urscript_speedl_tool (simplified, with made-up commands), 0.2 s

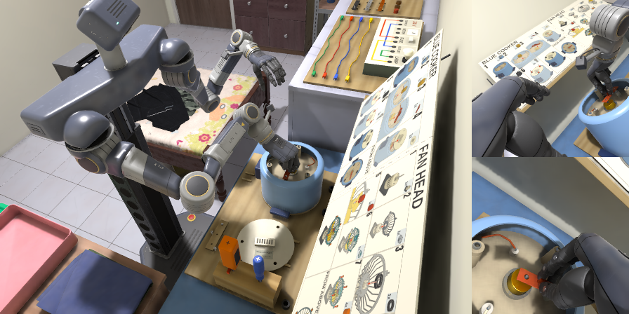R 95 828 751, 11 99 -4, 85 -12 -51, 0, tips 15 38 124, 24 51 126, 7 53 125, -10 43 55, -22 42 51. L 53 690 1038, 30 79 -54, -38 62 69, 96, tips 15 12 123, 21 -106 124, 4 -106 125, -13 -107 122, -28 -104 102. Base. Camera 1003, -7 71 70, 99 10 0

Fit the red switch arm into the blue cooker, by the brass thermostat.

right: speedl(in_tool([-0.001, -0.002, 0.024, 0.00, 0.00, 0.00]), a=5)
right: rq_move(255)
right: set_thumb([0.000, 0.000, 0.000])
right: set_index([0.000, 0.000, 0.000])
right: set_middle([0.000, 0.000, 0.000])
right: set_ring([0.000, 0.000, 0.000])
right: set_little([0.000, 0.000, 0.000])
left: speedl(in_tool([0.000, 0.000, 0.000, 0.00, 0.00, 0.00]), a=5)
left: rq_move(0)
left: set_thumb([0.000, 0.000, 0.000])
left: set_index([0.000, 0.000, 0.000])
left: set_middle([0.000, 0.000, 0.000])
left: set_ring([0.000, 0.000, 0.000])
left: set_little([0.000, 0.000, 0.000])
set_base([0.000, 0.000, 0.00])
